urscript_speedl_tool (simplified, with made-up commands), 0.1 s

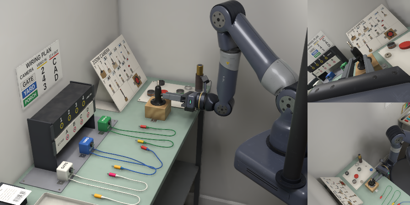R 50 825 1537, -94 0 33, 31 33 89, 30. Camera 912, 0 49 87, 100 0 0

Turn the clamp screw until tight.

speedl(in_tool([0.000, 0.000, 0.000, 0.02, -0.02, 1.49]), a=5)
rq_move(197)
